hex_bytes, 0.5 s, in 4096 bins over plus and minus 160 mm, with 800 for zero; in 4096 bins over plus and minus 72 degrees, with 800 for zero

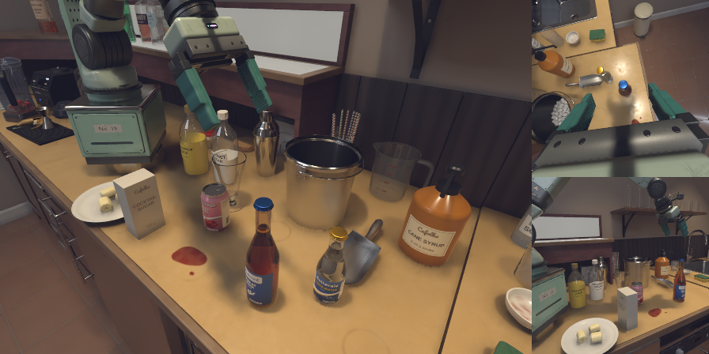R -37 126 387, 44 81 -38, -65 0 -76, 94. Camera 488, 1 52 85, 100 -2 0

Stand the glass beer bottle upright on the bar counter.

done
